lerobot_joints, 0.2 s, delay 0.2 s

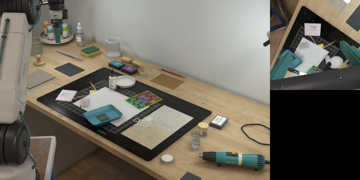R joints -82 38 63 0 79 82, 339 689 311, 0 0 -100, 0 100 0, 110. Camera 549 -1010 981, 7 87 -49, 100 -7 1
{"j1.pos": -81.8, "j2.pos": 37.6, "j3.pos": 63.4, "j4.pos": -0.1, "j5.pos": 78.8, "j6.pos": 81.8, "grip.pos": 100}

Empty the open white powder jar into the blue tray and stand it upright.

{"j1.pos": -81.1, "j2.pos": 37.3, "j3.pos": 64.2, "j4.pos": 0.1, "j5.pos": 79.3, "j6.pos": 79.5, "grip.pos": 100}
